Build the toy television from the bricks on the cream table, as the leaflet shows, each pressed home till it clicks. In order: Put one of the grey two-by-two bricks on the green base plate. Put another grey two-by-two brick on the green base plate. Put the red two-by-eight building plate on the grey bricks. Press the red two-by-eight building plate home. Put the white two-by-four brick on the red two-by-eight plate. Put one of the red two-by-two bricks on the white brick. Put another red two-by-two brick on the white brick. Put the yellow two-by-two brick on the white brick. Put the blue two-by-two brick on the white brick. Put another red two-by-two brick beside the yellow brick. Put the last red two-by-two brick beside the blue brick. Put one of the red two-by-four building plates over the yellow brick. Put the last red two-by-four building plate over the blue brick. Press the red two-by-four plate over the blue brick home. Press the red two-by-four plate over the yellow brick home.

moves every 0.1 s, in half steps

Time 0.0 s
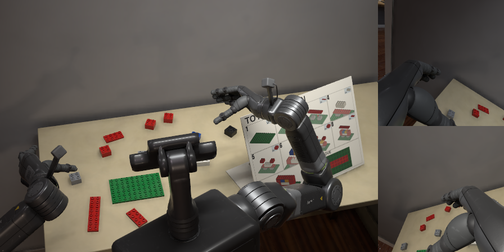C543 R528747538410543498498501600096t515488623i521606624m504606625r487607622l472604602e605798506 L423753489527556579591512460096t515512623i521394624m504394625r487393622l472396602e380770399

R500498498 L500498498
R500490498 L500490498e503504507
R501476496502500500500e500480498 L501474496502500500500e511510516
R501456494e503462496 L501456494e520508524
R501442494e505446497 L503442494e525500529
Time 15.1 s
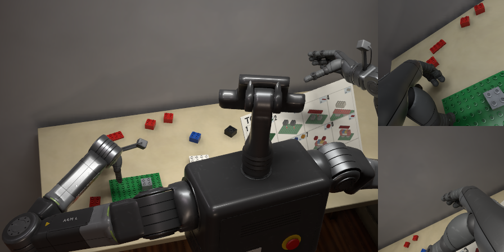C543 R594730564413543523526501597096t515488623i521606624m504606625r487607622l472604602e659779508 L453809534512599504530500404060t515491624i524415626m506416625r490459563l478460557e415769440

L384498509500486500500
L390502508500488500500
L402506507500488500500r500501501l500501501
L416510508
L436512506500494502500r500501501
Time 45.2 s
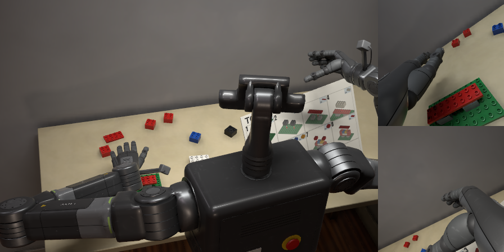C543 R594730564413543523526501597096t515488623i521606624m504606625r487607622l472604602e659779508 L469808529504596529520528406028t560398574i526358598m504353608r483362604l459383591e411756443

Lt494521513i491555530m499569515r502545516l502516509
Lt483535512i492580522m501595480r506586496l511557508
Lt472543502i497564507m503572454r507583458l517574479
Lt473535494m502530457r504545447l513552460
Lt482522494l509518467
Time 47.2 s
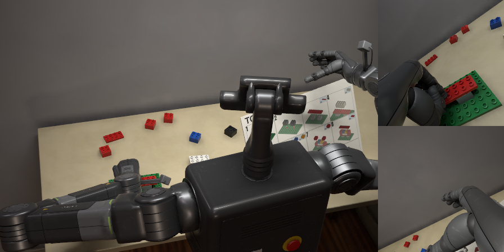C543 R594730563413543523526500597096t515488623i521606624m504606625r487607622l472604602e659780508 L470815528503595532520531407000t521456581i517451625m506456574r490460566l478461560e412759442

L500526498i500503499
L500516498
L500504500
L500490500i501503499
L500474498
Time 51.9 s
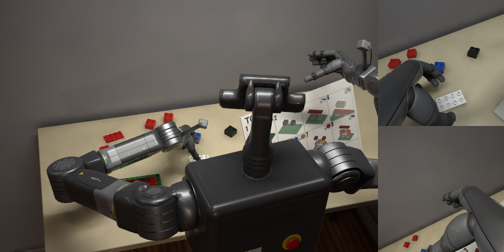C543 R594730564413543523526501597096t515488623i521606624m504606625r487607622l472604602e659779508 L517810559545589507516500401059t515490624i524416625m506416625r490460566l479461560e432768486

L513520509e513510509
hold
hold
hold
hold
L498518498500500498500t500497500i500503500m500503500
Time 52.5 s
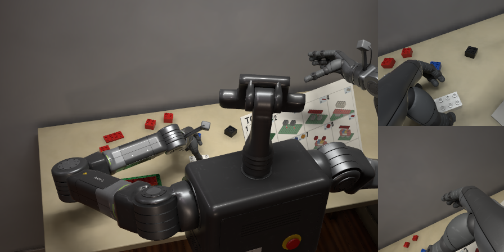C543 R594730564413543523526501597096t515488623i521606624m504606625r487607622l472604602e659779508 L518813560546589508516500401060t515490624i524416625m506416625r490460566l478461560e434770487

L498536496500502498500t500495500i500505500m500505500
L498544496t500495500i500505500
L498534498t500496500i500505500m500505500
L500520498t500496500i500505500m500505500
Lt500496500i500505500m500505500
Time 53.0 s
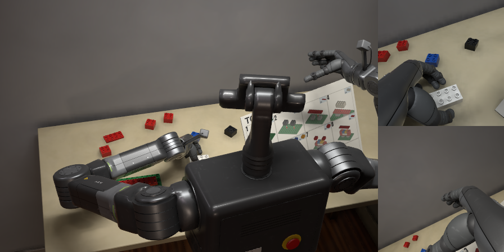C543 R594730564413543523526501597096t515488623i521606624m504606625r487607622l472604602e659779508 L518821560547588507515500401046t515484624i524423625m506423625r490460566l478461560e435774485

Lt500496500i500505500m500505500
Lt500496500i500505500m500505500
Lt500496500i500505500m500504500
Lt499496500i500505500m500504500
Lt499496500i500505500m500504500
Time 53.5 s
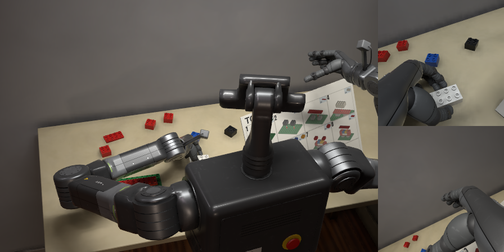C543 R594730564413543523526501597096t515488623i521606624m504606625r487607622l472604602e659779508 L518821560547588507515500401033t515478624i524431625m506430625r490460566l478461560e435774485

Lt500495500i500505500m500504500
Lt501500500i500501500m500504500
Lm500505501
Lt501489498i499506499m500503499r500500499
Lt502471492i498514496m499509496r500500497l501500498
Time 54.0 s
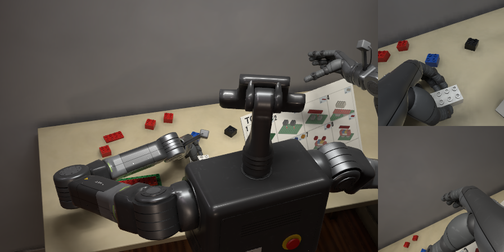C543 R594730564413543523526501597096t515488623i521606624m504606625r487607622l472604602e659779508 L518821560547588507515500401029t516477625i524434626m506434626r490460566l478461560e435774485

Lt504458482i497521492m499517491
L496490498t505456480i497523491m499519491r500500497l501500497
L492472497t504460482i497522492m499518492r500500497
L479454488t503468488i498518494m499514494r500500497l501500497
L462442475502498500500t503470488i498517494r500500497e462460479
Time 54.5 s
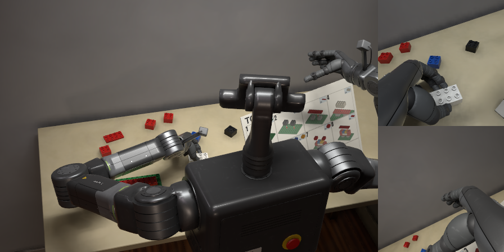C543 R594730564413543523526501597096t515488623i521606624m504606625r487607622l472604602e659779508 L517817559547588507515500401025t514474624i524434626m506434625r490460561l479461556e433772485

L438446461r500500497l500500498
L421452453500496500500t504469488m500513494r500499497l500500498
L411466446500496500500t504467487i497517494m500514494l500499498
L406476442t505463485i497519493m500516493l500499498
L404486441502498500500t506459482i496522492m499518492r499499499
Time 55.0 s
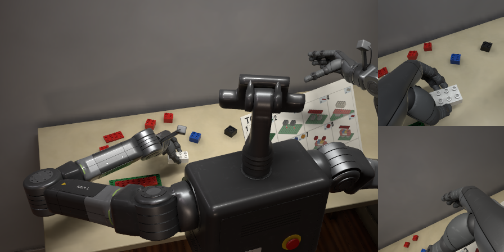C543 R594730564413543523526501597096t515488623i521606624m504606625r487607622l472604602e659779508 L499807548546588509518501402025t514475624i524435625m506434625r491459558l479460552e419763469

L404492441502496500500t506457480i496523491m499519491r499499499l500499499e454460394
L406498442t505460482i497521492m499518492
L411502446500496500500t504468488i499518494m500514494r500499499l500499499
L421508453t504469489i499517495m499513495l500499499
L434512460r500499499
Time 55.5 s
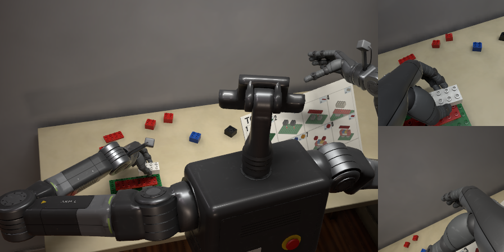C543 R594730564413543523526501597096t515488623i521606624m504606625r487607622l472604602e659780508 L477807535546588512521502402026t514475624i524435626m507434625r490458556l478459551e411754444

L449516469500500500500i497517494
L462520477
L477518486
hold
hold
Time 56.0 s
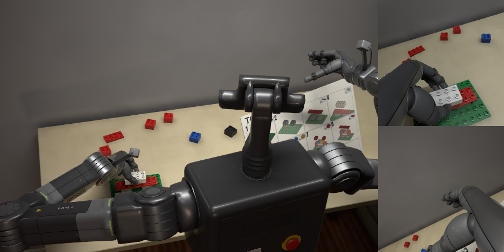C543 R594730564413543523526501597096t515488623i521606624m504606625r487607622l472604602e659779508 L469810530546588512521502402026t514475624i524435626m506434625r490457556l478458551e410752435

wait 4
L500500502
hold
hold
L500498500
hold
hold
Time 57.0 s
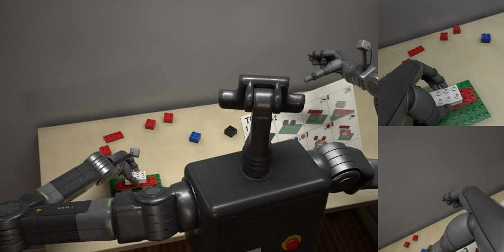C543 R594730564413543523526501597096t515488623i521606624m504606625r487607622l472604602e659779508 L469810530546588512521502402026t514475624i524435626m506434625r490457556l478458551e410752435

L502502498498496498500
L504504496498492496500
hold
L500504498
hold
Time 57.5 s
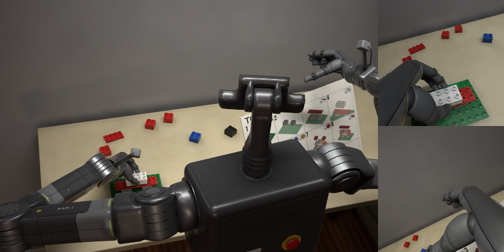C543 R594730564413543523526501597096t515488623i521606624m504606625r487607622l472604602e659779508 L470811529547588513525501403026t514475624i524435626m506434625r490457556l478458551e410753435

L498504500
L500504500
L500506500
L502510500
L502516498
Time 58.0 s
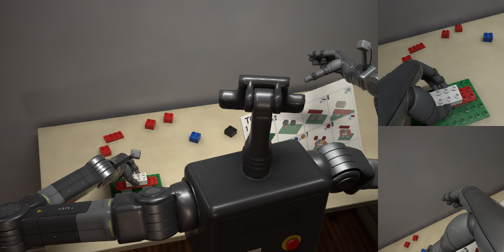C543 R594730563413543523526501597096t515488623i521606624m504606625r487607622l472604602e659779508 L470812529547588513525501403026t514475624i524435626m506434625r490457556l478458551e410753435

L502522498t505465486i498519493m500515493
L504528498t505461483i497521492m500517492
L506534495t505458481i496523491m499519492
L506536495t505457480
L506534495t505458480
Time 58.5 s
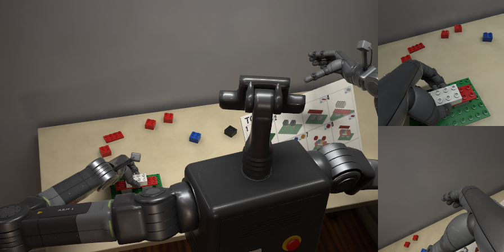C543 R594729563413543523526500597096t515488623i521606624m504606625r487607622l472604602e659780508 L470814529547587514524503403025t515474624i522434625m505434624r490457556l478458551e411754435

Li498523491
hold
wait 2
L504524498t502477493i499512497m500510497
L502516498t499500500i500501500m500501500
L502508500t500501500i500499500m500499500
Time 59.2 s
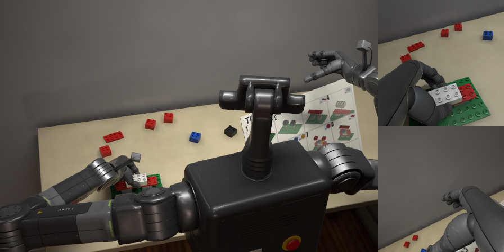C543 R594730564413543523526501597096t515488623i521606624m504606625r487607622l472604602e659780508 L470815529547588513524501403028t515476624i523433626m506433625r490457556l478458551e411754435

L500498502t500501500i499499500m500499500
L500490500t500501500i499498500m500498500
L500488500t500501500i500498500m500498500
L500474500t500508500i501492500m500492500r500500503l500501503
L496454504t500512500i501487500m500486501r500501504
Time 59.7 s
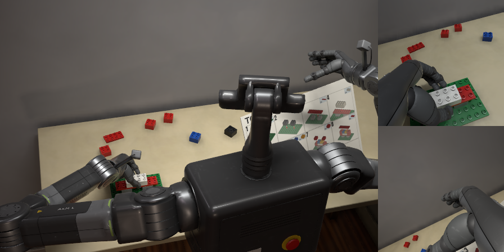C543 R594729564413543523526500597096t515488623i521606624m504606625r487607622l472604602e660779508 L470811529547588512525501403040t515482624i523426626m506426625r490458557l478459552e411753436

L491426511498498500500t500512500i501487500m500486501r500502507l501502506e496468500
L484410520498494502500t500507500m501493500l500500503e494464505
L475402532498492502500r500500503l500500503
L464406547498492502500r500500502l500500502
L452420567498492502500r500500502
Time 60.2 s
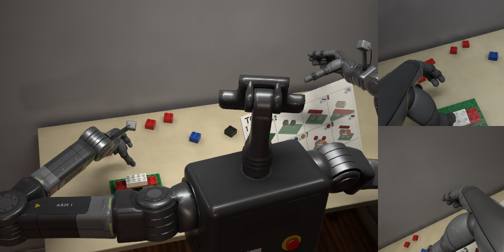C543 R594730564413543523526501597096t515488623i521606624m504606625r487607622l472604602e659779508 L464790537545588514530500404060t515491624i524416626m507416625r490459564l478460558e410747437

L441442578498492502500m500499500r500500502
L434472586498490504500r500500502l501500501
L430496591500490504500
L434528586500490504500l500501501
L439550580500490502500l500501501e511516555
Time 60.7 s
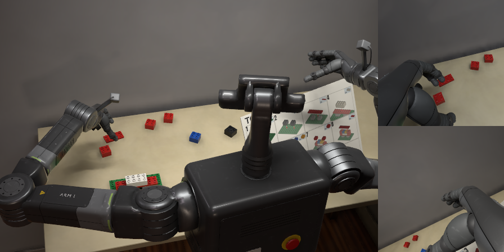C543 R594730564413543523526501597096t515488623i521606624m504606625r487607622l472604602e659779508 L449788557541590516537499407060t515491624i524416626m507415625r490459566l478461559e411747451

L448574565500490504500e513522549
L459586552500490504500e514528541
L473590535500492504500e513534531
L484582522500494502500e512530521
L491568509500496502500
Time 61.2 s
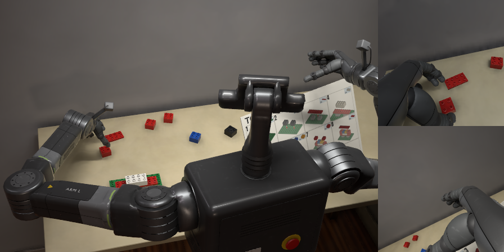C543 R594730564413543523526501597096t515488623i521606624m504606625r487607622l472604602e659779508 L441807568539590518542499409060t515491624i524416626m507415625r490459566l478461560e414753460

L496552502
L498530500
hold
hold
L500500498
hold
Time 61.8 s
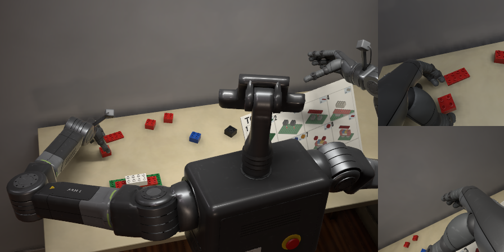C543 R594730564413543523526501597096t515488623i521606624m504606625r487607622l472604602e659779508 L441813568538591518543500410060t515491624i524416626m507415625r490459566l478461560e415756461

hold
hold
L500498498
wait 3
L500518498t500494500i500504499m500505500
L500536498i500504499
L500544498t500495500i500505500m500505500
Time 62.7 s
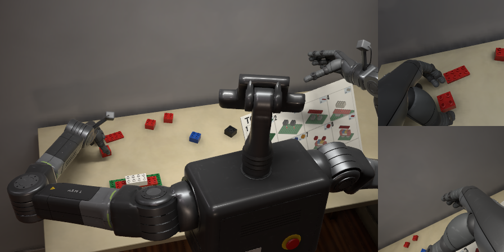C543 R594730564413543523526501597096t515488623i521606624m504606625r487607622l472604602e659779508 L441816567538591518543500410053t515487624i524419625m506419625r490459566l478461560e415757461

L500534500t500496500i500505500m500505500
Lt500496500m500505500
L500506500t500496500i500505500m500505500
Lt500496500m500505500
Lt500496500i500504500m500504500
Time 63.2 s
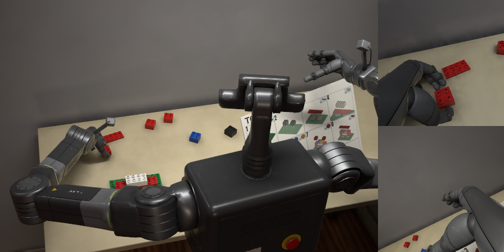C543 R594730564413543523526501597096t515488623i521606624m504606625r487607622l472604602e659779508 L441821568538591518543500410040t515481624i524426625m506427625r490459566l478461560e416759462

Li500504500m500504500
Lt500496500i500504500m500504500
Lt500496500i500504500m500504500
L500498498t500496500i500504500m500504500
Lt500501500i500504500m500500501
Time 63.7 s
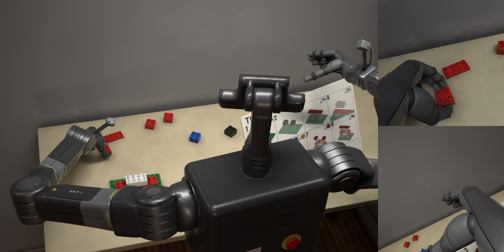C543 R594730564413543523526501597096t515488623i521606624m504606625r487607622l472604602e659779508 L441821568538591518543500410030t516477624i524432625m506432625r490459566l478461560e416759462

Lt500499500i500499500m500501500
Lt501482496i499506499m499508497r500500498l500500499
Lt503465488i498514496m499516493r500500497l501500497
Lt505458480i497521492m499521490r500500497
L500490498t504460481r500500497l501499497
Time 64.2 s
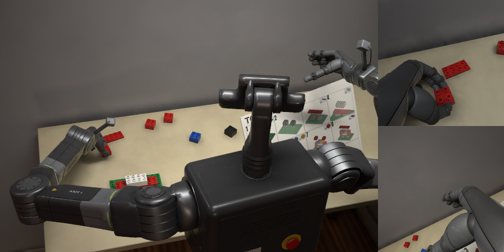C543 R594730564413543523526501597096t515488623i521606624m504606625r487607622l472604602e659779508 L441821568538591518543500410025t516473624i523433625m506433625r490459564l479461557e416759462

L504472496t504459481i497523492m499523490r500500497
L513450489500502500500t504460481r500500497l500500498
L526436478500506500500r500500497l500500498
L543434462500510500500
L560442448500512500500r500499497l500499498e485472467
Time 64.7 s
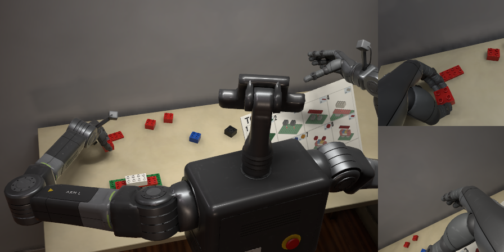C543 R594730564413543523526501597096t515488623i521606624m504606625r487607622l472604602e659779508 L445810564539591517540500408025t516473624i522433625m505434625r490460559l479460554e414755458

L573452439500514500500
L578464433500516500500
L580476430500516500500m500521490r499499498l500499499
L582486428500516500500
L582494430500514498500
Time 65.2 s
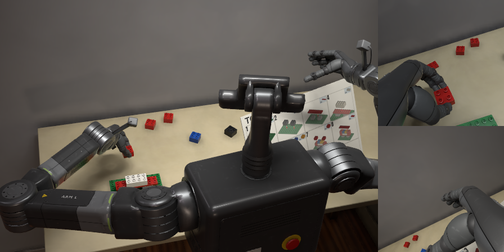C543 R594730564413543523526501597096t515488623i521606624m504606625r487607622l472604602e659779508 L464802548540591513529501404025t516473624i522433625m505434625r490458556l478459552e411752450

L576498435500512498500
L569506441500510498500
L558510451t503459481r500499499l500500499e502506496
L545516462498504500500
L532518473
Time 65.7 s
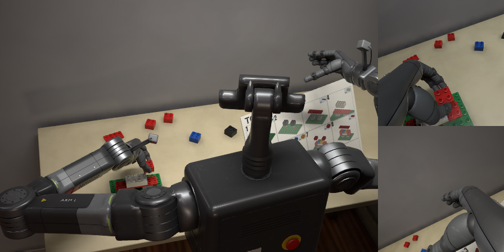C543 R594730564413543523526501597096t515488623i521606624m504606625r487607622l472604602e659779508 L479803534541591510522501403025t515473624i522433625m505434625r490457556l478458551e411754447

L519516484
L507510493
hold
hold
hold
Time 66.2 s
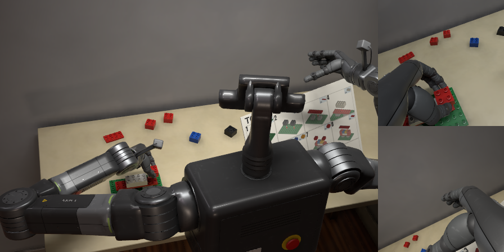C543 R594730564413543523526501597096t515488623i521606624m504606625r487607622l472604602e659779508 L482806532541591509522500402025t515473624i522433625m505434625r490457555l478459551e412755448

Lt502459480i499523491
hold
L498498502
hold
Li497521493
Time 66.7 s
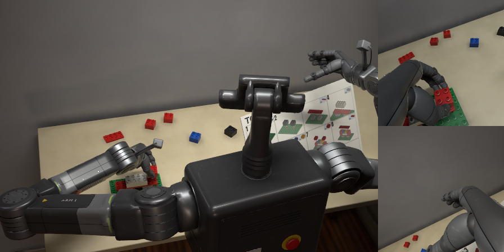C543 R594730564413543523526501597096t515488623i521606624m504606625r487607622l472604602e659779508 L482806533541591509522500402025t512474624i524434625m506433625r490457555l478459551e412755448

hold
hold
L500506498498490498500t507459481i497521492
L500512496496482498500
L500520496496484498500
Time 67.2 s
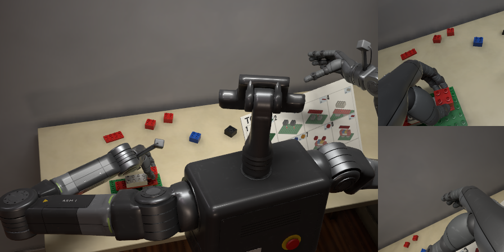C543 R594730564413543523526501597096t515488623i521606624m504606625r487607622l472604602e659779508 L482807532541591511529498404025t512474624i523434625m506433625r490457555l478459551e412757448

L500526498496492500500t508458481
L498522498
L498514498
L498506500
L498502500
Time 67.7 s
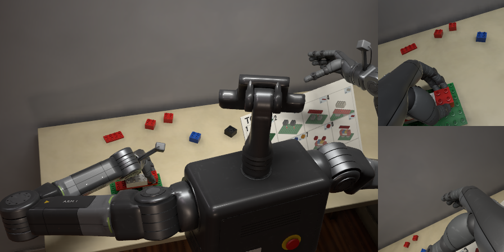C543 R594730564413543523526501597096t515488623i521606624m504606625r487607622l472604602e659779508 L482811532540591510530497405025t513474624i523434625m506433625r490457555l478459551e413759449

hold
hold
L498498500504504498500
L496498500506506495500t508458480
L496500500504506498500
L498502498
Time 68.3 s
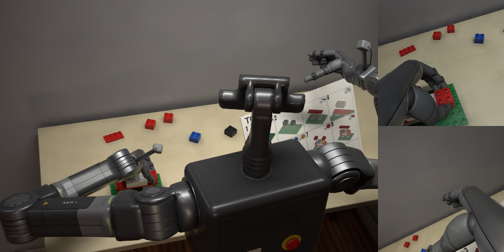C543 R594730564413543523526501597096t515488623i521606624m504606625r487607622l472604602e659779508 L482811532542590511527499404025t514474624i523434625m506434625r490457555l478459551e412758447

L500504500
L500506500
L500512500
L502516498
L502524496
